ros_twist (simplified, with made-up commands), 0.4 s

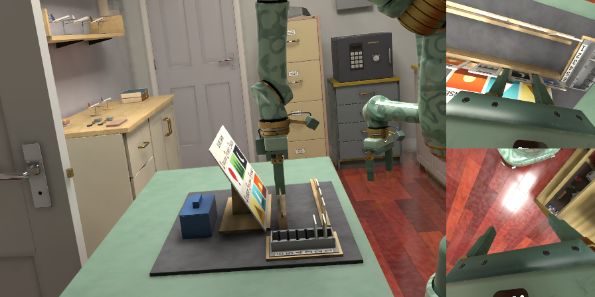R 384 -148 769, 0 0 -100, 0 100 0, 110. L 288 473 923, 0 0 -100, -64 77 0, 49. Base. Camera -423 1314 1271, 71 -67 -22, -70 -70 -11

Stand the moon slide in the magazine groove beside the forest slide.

right_twist: {linear: {x: 0.000, y: 0.000, z: 0.000}, angular: {x: 0.00, y: 0.00, z: 0.00}}
right_gripper: {position: 0.110}
left_twist: {linear: {x: -0.019, y: -0.005, z: 0.079}, angular: {x: 0.00, y: 0.00, z: 0.00}}
left_gripper: {position: 0.046}
cmd_vel: {linear: {x: 0.000, y: 0.000}, angular: {z: 0.000}}
